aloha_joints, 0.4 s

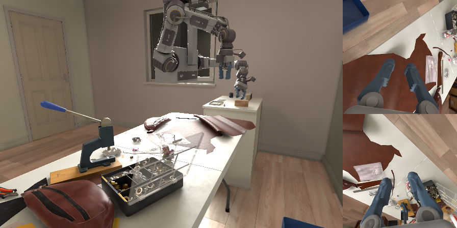R joints 152 22 36 105 54 -48 -79, 381 -200 325, 0 0 -100, 86 -50 0, 28. L joints 92 58 82 115 46 -12 110, 381 127 188, 13 -63 -77, -68 -62 39, 18. Torso joints 528. Base. Camera 675 -1113 363, -53 81 -23, 84 55 -1
[1.604, 1.014, 1.437, 2.007, 0.810, -0.211, 1.916, 0.25, 2.655, 0.381, 0.627, 1.831, 0.943, -0.845, -1.379, 0.39, 0.528, 0.000, 0.000, 0.000]

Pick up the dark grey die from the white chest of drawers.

[1.603, 1.014, 1.436, 2.009, 0.811, -0.211, 1.918, 0.25, 2.657, 0.385, 0.628, 1.837, 0.943, -0.842, -1.376, 0.39, 0.528, -0.021, 0.130, 0.191]
